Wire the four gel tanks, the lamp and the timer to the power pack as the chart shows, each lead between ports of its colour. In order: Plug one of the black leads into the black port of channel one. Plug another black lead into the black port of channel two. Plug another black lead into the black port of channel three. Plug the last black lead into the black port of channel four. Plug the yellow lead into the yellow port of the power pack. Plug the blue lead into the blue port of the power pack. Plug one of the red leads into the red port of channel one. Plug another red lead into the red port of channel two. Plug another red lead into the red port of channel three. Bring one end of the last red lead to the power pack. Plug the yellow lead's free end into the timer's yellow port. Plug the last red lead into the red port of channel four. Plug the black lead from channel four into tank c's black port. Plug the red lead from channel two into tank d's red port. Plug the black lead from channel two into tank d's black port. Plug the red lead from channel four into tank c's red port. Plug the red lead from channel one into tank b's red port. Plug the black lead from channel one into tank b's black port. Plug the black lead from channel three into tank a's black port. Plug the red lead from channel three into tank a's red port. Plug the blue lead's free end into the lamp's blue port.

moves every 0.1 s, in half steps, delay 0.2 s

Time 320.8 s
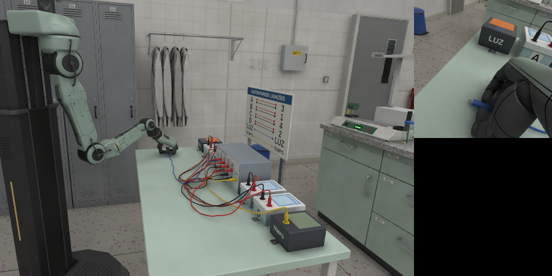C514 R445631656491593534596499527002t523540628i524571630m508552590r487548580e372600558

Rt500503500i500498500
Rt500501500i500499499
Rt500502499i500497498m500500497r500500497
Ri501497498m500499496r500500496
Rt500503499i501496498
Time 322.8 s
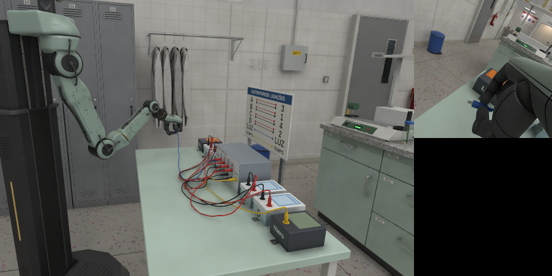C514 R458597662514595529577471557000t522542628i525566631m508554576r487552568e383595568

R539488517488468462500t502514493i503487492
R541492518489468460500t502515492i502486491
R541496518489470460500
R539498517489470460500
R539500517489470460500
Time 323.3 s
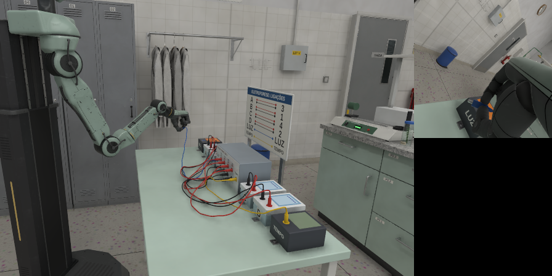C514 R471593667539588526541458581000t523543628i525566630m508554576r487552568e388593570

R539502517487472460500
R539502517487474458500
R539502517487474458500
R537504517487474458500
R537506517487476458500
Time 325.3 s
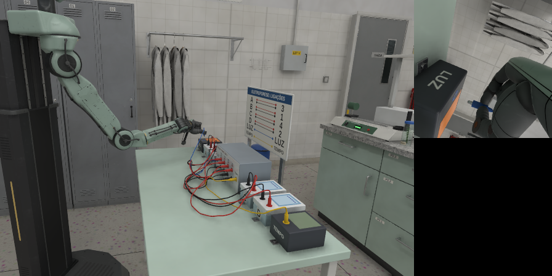C514 R501600681585530543455497589000t523542629i525566631m508555575r487552567e401586575

R500516500
R500512500
R500508500
R500508500
R500508500
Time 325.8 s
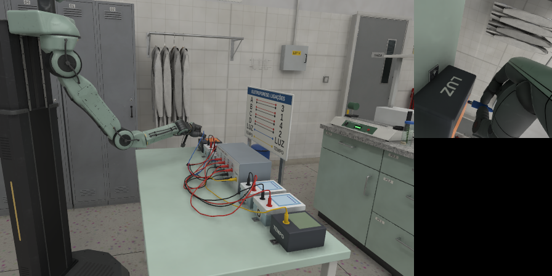C514 R500606680584533542456497590000t523542629i525566631m508555575r487552567e401586575

R500508500
R502510500t501510496i502490495r500500501
Rt502512495i503488494
Rt502513494i503487493
Rt502514493i502485491
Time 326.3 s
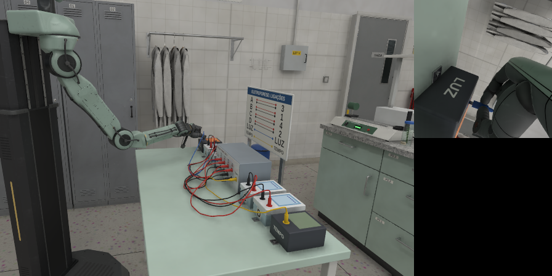C514 R501607680584533542456497590000t522543629i525566631m508555575r487552567e401586575

Rt502516492i498483489
Rt504516491
Ri503483489
R500500502t505514493i503485491r500500499
R500496502t504510496i503489494m500500499
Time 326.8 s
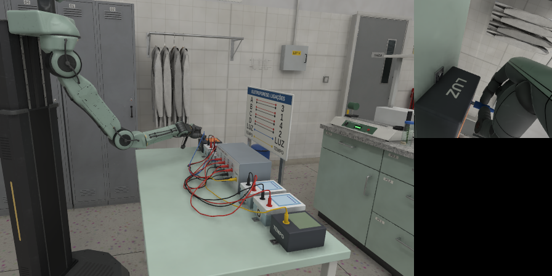C514 R501608680584533542456497590000t520544628i525566632m508555575r487552568e401586575

R500490502t503508496i502490494
R500486500t503510495i502488493
R500486500t502508497i500491495
R500492500m500500501
hold
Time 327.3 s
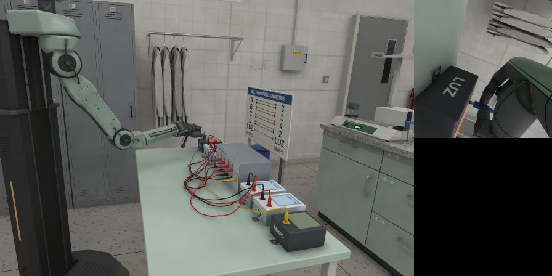C514 R501606680584533542456497590000t520543629i525566632m508555575r487552567e401586575

Rt503509496
hold
hold
R500500498500500498500
R500504498502498499500
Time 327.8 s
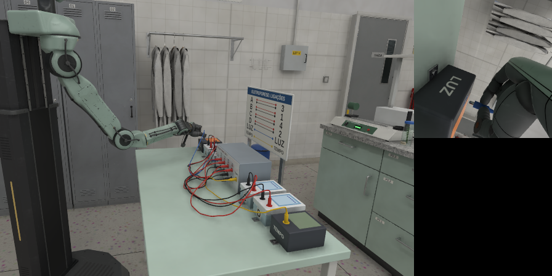C514 R501605681584533542456497590000t521543629i524566632m508555575r487552567e401586575

hold
R500502500
R500504500
R498508500
R500508500
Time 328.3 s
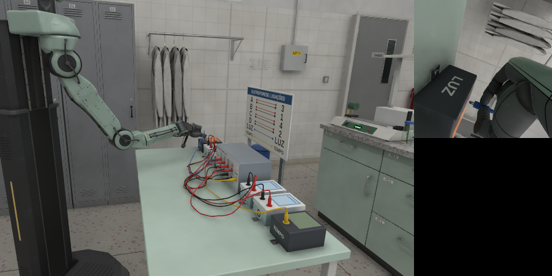C514 R501606680584532543455496589000t521543629i524566632m508555575r487552567e401586575

R500508500
R500508500
R500510500i502490494r500500501
R500510502t503511495i503489493
Rt503513494i503487492
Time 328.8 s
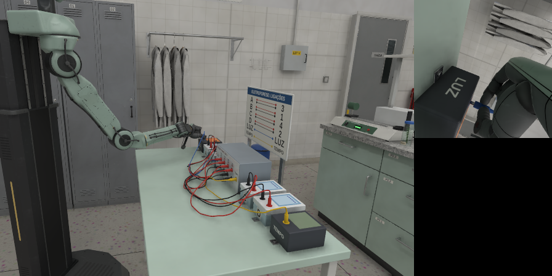C514 R501607680584532543455496589000t521543629i524566632m508555575r487552567e401586575

Rt503514493i502486491
Rt503515492i499484490
R503506497t504517491i498483489
hold
hold
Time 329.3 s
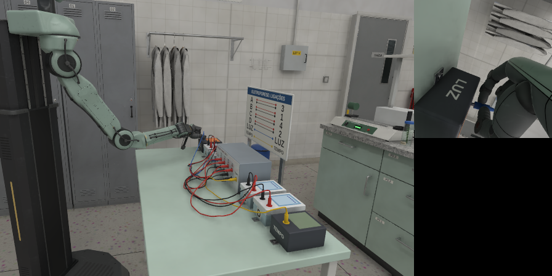C514 R500608681584532543455496589000t519543629i528566632m508555575r487552568e401586575

hold
hold
R502508499
R503512495
R503518495
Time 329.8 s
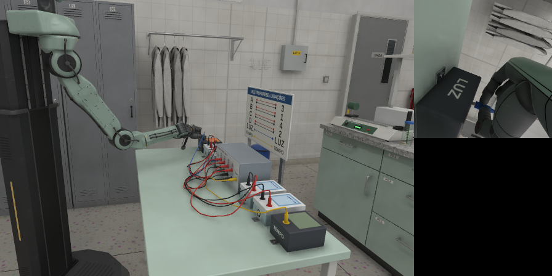C514 R501608680584532543455496589000t519544629i526566632m508555575r487552568e401586575

R503522497
R501522496
R501522496498500500500
hold
R503520497
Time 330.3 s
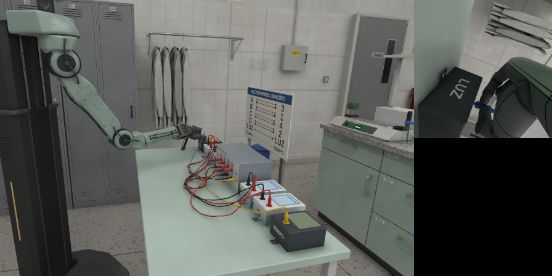C514 R501609680584531544455496589000t519544628i525567632m508555575r487552568e401586575

R505516497
R504516499
R504510499
R502506499
R502504499
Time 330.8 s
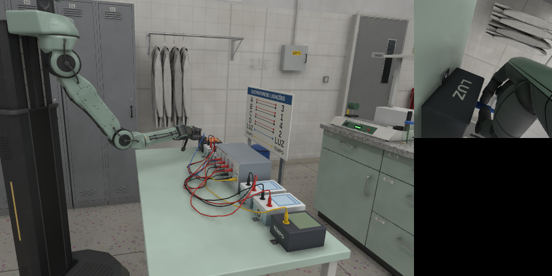C514 R501610680584531543455496589000t519544628i525567632m508555575r487552568e401586575

hold
hold
R502502499t504513494i502486492
R502500499t501504498i500495497
Rt500499500i501500500
R500498498i501501500
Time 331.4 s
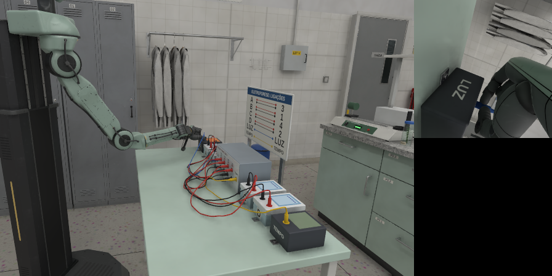C514 R500610680584532543455497589000t519544629i525567632m508555575r487552568e401586574

R488494491t500499500
R471486483t500499500i500501500
R454470477t500497500i500503500
R444452477t501494500i499508499m500499505r500498504
R434436485502498499500t502491500i498510498m500499507r500499506
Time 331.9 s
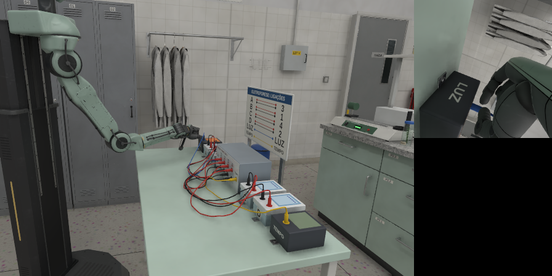C514 R494606677584532543455497589001t519541629i526569632m508555575r487552568e395590570

R428426493t502490500i498510499m500500507r500499506
R415432495t502491499i498510499m500500507r500499506
R405440494t500490502i498510500m500499506r500498505
R407450495t500492501m500499505r500498504
R415456495500502500500t500496501r500499503
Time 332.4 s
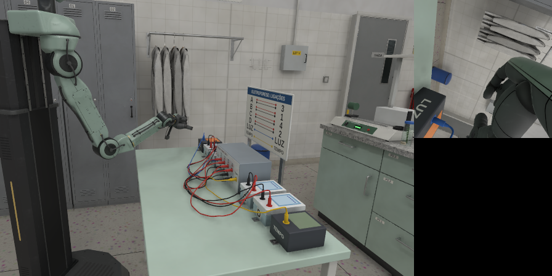C514 R472588674584531544454496589022t522527628i523585631m508553586r487549577e383596564

R431466494t501499499
R448474496500500502500
R469486499
R490496500
hold
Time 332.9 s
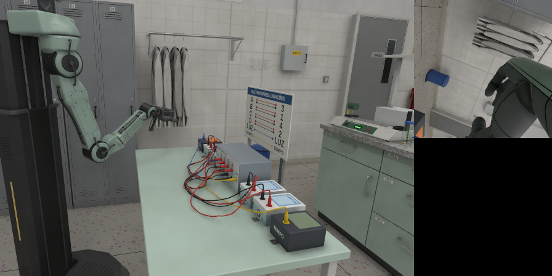C514 R456580672584532544455496589028t522523629i522588631m508553589r487548580e376598561

R502500500
hold
hold
hold
hold
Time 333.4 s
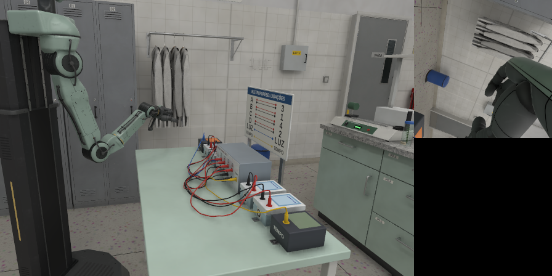C514 R455580672584532544455496589028t522523629i522588631m508553589r487548580e375598561

hold
hold
hold
hold
hold
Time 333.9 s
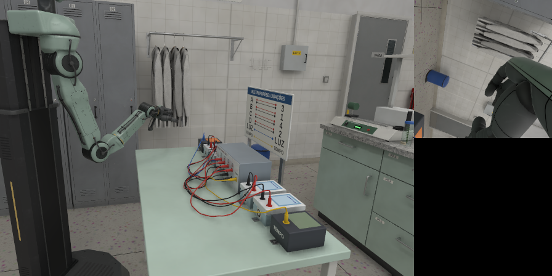C514 R455580672584532544455496589028t522523629i522588631m508553589r487548580e375598561

done
